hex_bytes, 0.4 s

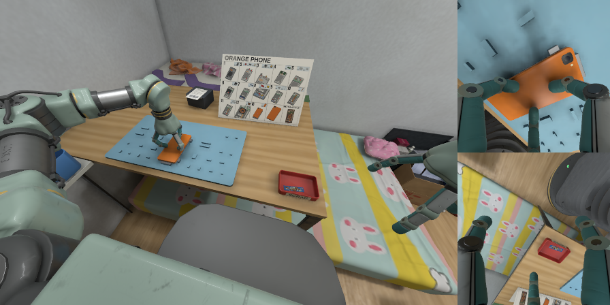R 377 304 141, 0 100 0, -97 0 26, 142, tips 0 -82 147, 71 41 147, -71 41 147. L -230 465 455, 0 100 0, 25 0 97, 52, tips 0 34 135, 30 -17 135, -29 -17 135. Base. Camera 502, 0 75 66, 100 0 0

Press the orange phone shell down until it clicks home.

8008008008008008000008008008008008008008008008007F87FE85B800800800A11800800800800800800800800800800800800
